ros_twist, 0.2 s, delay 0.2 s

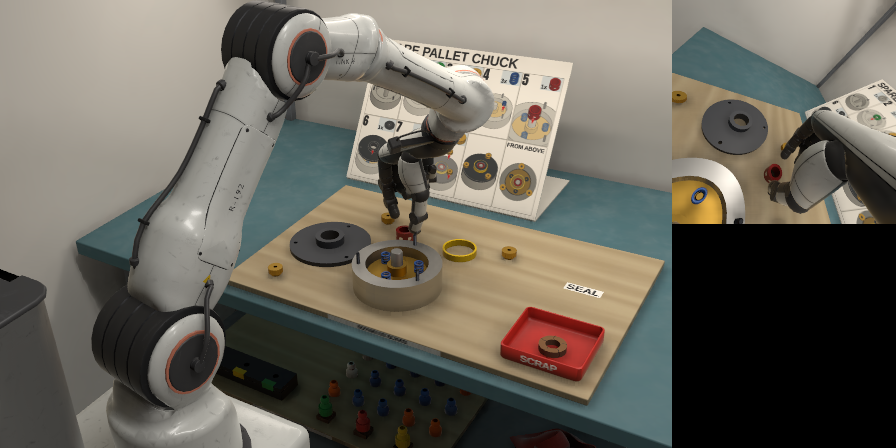R 692 26 61, -1 0 -100, 49 87 0, 26, tips 21 33 177, 21 100 178, 9 62 105, -14 57 94, -30 55 84. Base. Camera -450 -595 776, 72 49 -49, 53 -85 -6

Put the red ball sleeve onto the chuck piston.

twist: {linear: {x: 0.007, y: -0.005, z: -0.034}, angular: {x: 0.00, y: 0.00, z: 0.00}}
gripper: {position: 0.026}
thumb: {thumb_x: 0.000, thumb_y: 0.000, thumb_z: 0.000}
index: {index_x: 0.000, index_y: 0.000, index_z: 0.000}
middle: {middle_x: 0.000, middle_y: 0.000, middle_z: 0.000}
ring: {ring_x: 0.000, ring_y: 0.000, ring_z: 0.000}
little: {little_x: 0.000, little_y: 0.000, little_z: 0.000}
cmd_vel: {linear: {x: 0.000, y: 0.000}, angular: {z: 0.00}}
